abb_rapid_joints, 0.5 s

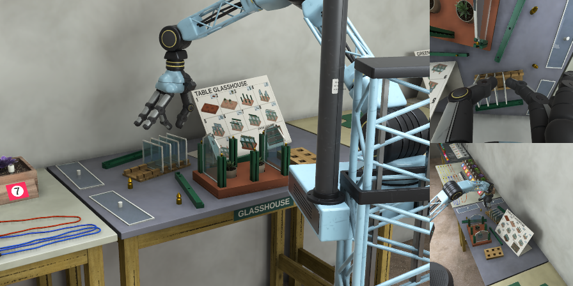R joints -18 44 34 80 -22 62 -65, 658 497 195, -3 5 -100, -49 87 6, 16, tips 0 -20 176, 30 123 159, 0 18 178, -30 119 162. Torso joints 471. Base. Camera -1418 648 792, 94 -13 -31, -14 -99 -1
MoveAbsJ [-18.1,44.3,33.7,79.9,-22.4,62.2,-65.0], vmax, fine, tool0;
g_MoveTo 15.6;
Set_thumb [0.0,-20.5,176.0];
Set_index [30.3,122.9,158.6];
Set_middle [0.0,18.5,178.3];
Set_ring [-30.3,118.8,162.1];
Set_torso [470.8];
Set_base [0.0,0.0,0.0];

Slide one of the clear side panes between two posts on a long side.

MoveAbsJ [-25.0,57.0,32.0,59.4,-26.6,69.6,-72.2], vmax, fine, tool0;
g_MoveTo 15.5;
Set_thumb [0.0,-20.4,176.1];
Set_index [30.3,125.3,156.3];
Set_middle [0.0,18.3,178.4];
Set_ring [-30.3,124.4,156.5];
